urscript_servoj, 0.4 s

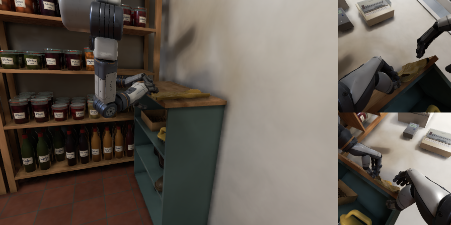R joints -9 37 -82 61 52 86 -20, 202 -122 807, 75 44 -50, 44 24 87, 60, tips 15 9 124, 21 84 125, 4 84 125, -13 85 122, -27 87 109. L joints -9 25 -74 76 57 62 -41, 254 -12 824, 72 -38 -58, -51 27 -82, 1, tips 16 -29 124, 21 -45 124, 4 -46 124, -12 -47 122, -27 -49 109. Torso joints 685. Camera -22 -865 982, 39 88 -29, 92 -39 6
servoj([-0.1576, 0.6440, -1.4329, 1.0655, 0.9154, 1.5048, -0.3528]) # right
rq_move(97) # right
set_thumb([0.015, 0.009, 0.124]) # right
set_index([0.021, 0.084, 0.125]) # right
set_middle([0.004, 0.084, 0.125]) # right
set_ring([-0.013, 0.085, 0.122]) # right
set_little([-0.027, 0.087, 0.109]) # right
servoj([-0.1521, 0.4433, -1.2934, 1.3295, 1.0018, 1.0740, -0.7206]) # left
rq_move(253) # left
set_thumb([0.016, -0.029, 0.124]) # left
set_index([0.021, -0.045, 0.124]) # left
set_middle([0.004, -0.046, 0.124]) # left
set_ring([-0.012, -0.047, 0.122]) # left
set_little([-0.027, -0.049, 0.109]) # left
set_torso([0.685])

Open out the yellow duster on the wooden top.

rq_move(98) # right
set_thumb([0.015, 0.010, 0.124]) # right
set_little([-0.027, 0.086, 0.109]) # right
servoj([-0.0865, 0.6279, -1.2970, 1.5934, 1.0593, 0.7918, -0.7297]) # left
rq_move(254) # left
set_thumb([0.015, -0.037, 0.123]) # left
set_index([0.021, -0.043, 0.123]) # left
set_middle([0.004, -0.045, 0.124]) # left
